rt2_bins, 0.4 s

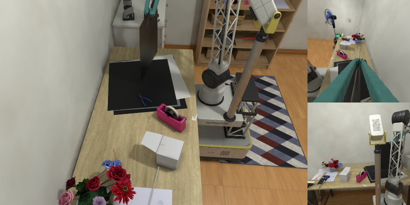R 542 -119 489, 19 74 -64, 98 -19 7, 1. Camera 415 1228 1206, 5 -65 -76, -100 -7 0

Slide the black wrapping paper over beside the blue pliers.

0 128 128 128 128 128 128 255
